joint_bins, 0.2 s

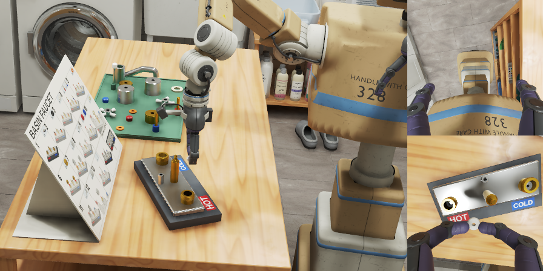R joints -25 136 7 102 -54 33 -67, 354 -489 981, 0 0 -100, -97 -24 0, 12, tips 0 -17 130, 0 12 131. L joints 165 -12 -119 81 -41 77 -69, 284 -7 1186, 0 0 -100, 0 -100 0, 126, tips 0 75 146, 0 -74 147. Torso joints 468. Base. Camera 1725 -335 1810, -87 -8 -48, -13 99 8

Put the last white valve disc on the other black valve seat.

128 128 128 128 128 128 128 0 128 128 128 128 128 128 128 128 128 129 128 128 128 255 128 128 128 128 128 128 128 154 131 128
